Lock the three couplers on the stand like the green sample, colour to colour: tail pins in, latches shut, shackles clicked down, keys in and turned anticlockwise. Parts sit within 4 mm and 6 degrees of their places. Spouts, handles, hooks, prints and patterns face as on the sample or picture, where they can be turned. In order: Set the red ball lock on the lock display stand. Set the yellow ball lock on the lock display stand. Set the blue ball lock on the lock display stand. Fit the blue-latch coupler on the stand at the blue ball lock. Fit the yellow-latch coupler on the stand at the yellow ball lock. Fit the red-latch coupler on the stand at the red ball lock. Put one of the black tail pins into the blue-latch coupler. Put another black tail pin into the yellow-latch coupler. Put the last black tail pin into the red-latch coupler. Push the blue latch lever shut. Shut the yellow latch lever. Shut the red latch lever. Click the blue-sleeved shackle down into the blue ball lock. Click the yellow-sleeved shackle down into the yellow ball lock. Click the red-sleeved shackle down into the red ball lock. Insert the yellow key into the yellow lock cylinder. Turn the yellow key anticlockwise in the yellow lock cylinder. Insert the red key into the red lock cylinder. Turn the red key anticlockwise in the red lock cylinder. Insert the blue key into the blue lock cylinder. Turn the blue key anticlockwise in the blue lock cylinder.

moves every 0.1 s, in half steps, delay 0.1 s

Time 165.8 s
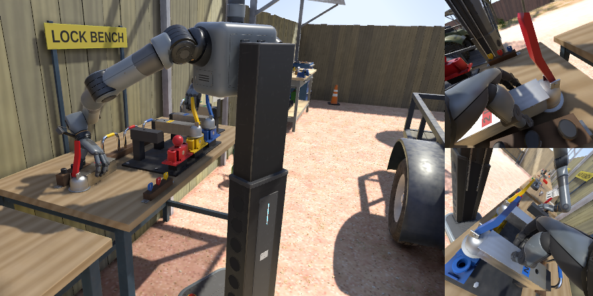C519 R471591679502600498462499408014t517531623i525562624m506562625r486562621e551544661 L372632549491595470404500529071t517498624i527412625m506410625r484414621e404541520

Li500504500m500505500r500505500
L500500500t500498500i500504500m500505500r500505500
Li500504500m500505500r500501500
Li500504500m500505500
Lt500499500i500504500m500505500
Lt500498500i500499500m500500499
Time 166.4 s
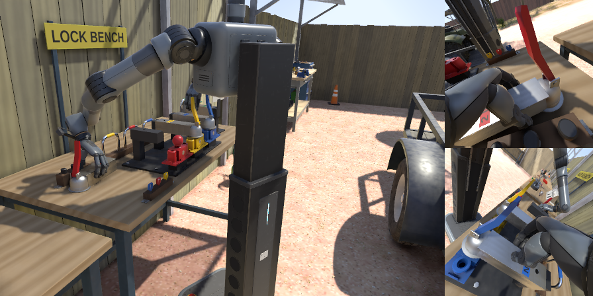C519 R471591679502600498462499408014t517531623i525562624m506562625r486562621e551544661 L372632549490595470404500529061t517496624i527417625m506418625r484417621e404541521

Lt500498499
hold
Lt500498500
Lt500495500
Lt500494500
